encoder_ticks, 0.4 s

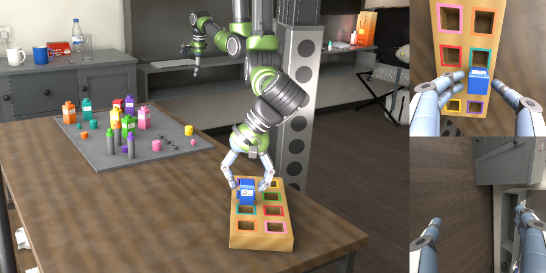R joints 66 -17 125 0 -108 0, 224 -539 121, 26 -58 -77, 31 -71 63, 126, tips 0 -75 146, 12 74 147, -12 74 147. L joints 84 17 83 40 -101 92, 201 693 85, -1 1 -100, 98 -20 -1, 47, tips 0 33 145, 12 -32 147, -12 -32 147. Torso joints 677. Base. Camera 430 1627 574, -12 -92 -36, -99 12 2
2797,1853,3470,2050,814,2051,126,0,-75,146,12,74,147,-12,74,147,3000,2236,2993,2502,904,3093,47,0,33,145,12,-32,147,-12,-32,147,677,0,0,2048

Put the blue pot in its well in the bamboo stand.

2796,1853,3470,2050,814,2051,126,0,-75,146,12,74,147,-12,74,147,3002,2239,2987,2507,903,3094,40,0,28,145,12,-27,147,-12,-27,147,677,0,0,2048
